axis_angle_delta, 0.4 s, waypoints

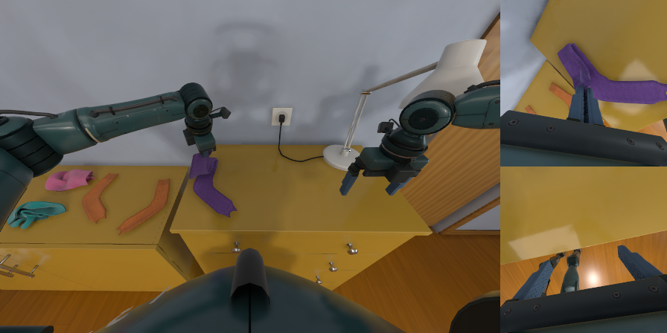R 382 -301 542, 1 -1 -100, 0 -100 1, 110. L 553 153 529, 30 15 -94, -83 -46 -33, 3. Base. Head 0 43. Camera 112 0 876, 73 0 -68, 0 -100 0

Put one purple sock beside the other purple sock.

right position: 0.0 0.0 0.0
left position: -7.6 -4.3 -8.6; rotation: -0.43 0.71 0.56 8.6; gripper: 0.2
base: 0.0 0.0 0.0
head: 0.1 0.0
